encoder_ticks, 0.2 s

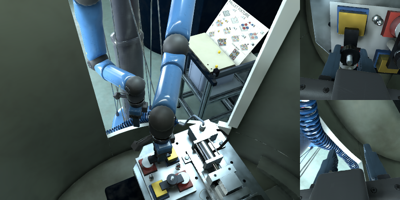R joints -10 -13 125 0 -113 -43, 338 -171 371, 0 0 -100, 79 -61 0, 52. L joints -40 56 39 0 -95 119, 573 -196 468, 0 0 -100, 98 -19 0, 35. Torso joints 806. Base. Camera 898 -410 1252, -56 30 -78, 48 88 0
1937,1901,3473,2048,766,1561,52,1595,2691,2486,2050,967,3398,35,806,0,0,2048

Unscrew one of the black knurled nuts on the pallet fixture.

1937,1901,3473,2048,766,1561,52,1595,2690,2487,2050,967,3682,25,806,0,0,2048
